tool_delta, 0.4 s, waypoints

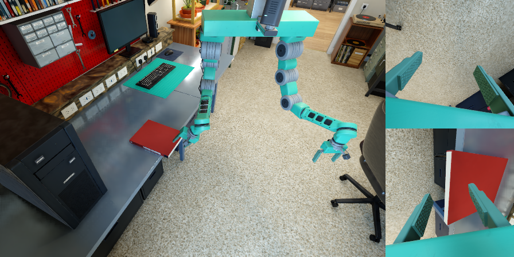R -63 978 843, -53 83 15, -84 -54 6, 70. L 784 973 729, 0 100 0, -100 0 -4, 104. Base. Camera 1060, 1 71 71, 100 -2 0

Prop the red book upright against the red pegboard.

R481466541447487513500 L500500500
